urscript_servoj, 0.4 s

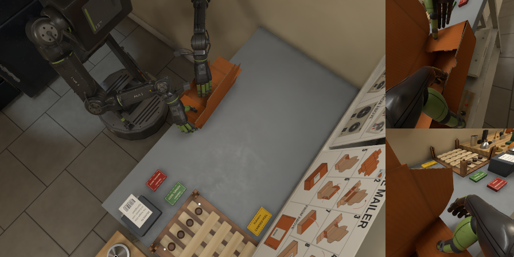R joints 34 10 -46 92 -8 -83 115, 586 -54 880, 48 42 -77, 57 -82 -10, 68, tips 15 3 124, 21 86 126, 4 85 125, -12 86 122, -28 88 109. L joints 51 45 -74 102 51 -49 17, 475 127 819, -2 3 -100, -74 67 3, 96, tips 16 8 124, 21 -103 125, 4 -109 125, -13 -103 122, -28 -102 103. Torso joints 449. Base. Camera 801 -403 1982, -17 27 -95, 80 60 3
servoj([0.5948, 0.1830, -0.7978, 1.6141, -0.1424, -1.4430, 2.0088]) # right
rq_move(75) # right
set_thumb([0.015, 0.003, 0.124]) # right
set_index([0.021, 0.086, 0.126]) # right
set_middle([0.004, 0.085, 0.125]) # right
set_ring([-0.012, 0.086, 0.122]) # right
set_little([-0.028, 0.088, 0.109]) # right
servoj([0.8903, 0.7784, -1.2891, 1.7741, 0.8907, -0.8636, 0.2894]) # left
rq_move(0) # left
set_thumb([0.016, 0.008, 0.124]) # left
set_index([0.021, -0.103, 0.125]) # left
set_middle([0.004, -0.109, 0.125]) # left
set_ring([-0.013, -0.103, 0.122]) # left
set_little([-0.028, -0.102, 0.103]) # left
set_torso([0.449])
set_base([0.000, 0.000, 0.0000])

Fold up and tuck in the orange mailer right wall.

servoj([0.5701, 0.0359, -0.8602, 1.4670, -0.3865, -1.7586, 2.1488]) # right
rq_move(109) # right
set_thumb([-0.005, 0.014, 0.121]) # right
set_index([0.021, 0.086, 0.125]) # right
set_little([-0.028, 0.087, 0.110]) # right
servoj([0.9054, 0.7430, -1.3113, 1.7264, 0.9400, -0.9138, 0.2586]) # left
rq_move(39) # left
set_thumb([0.015, 0.005, 0.124]) # left
set_middle([0.003, -0.097, 0.125]) # left
set_ring([-0.013, -0.104, 0.122]) # left
set_base([0.000, 0.000, -0.0005])
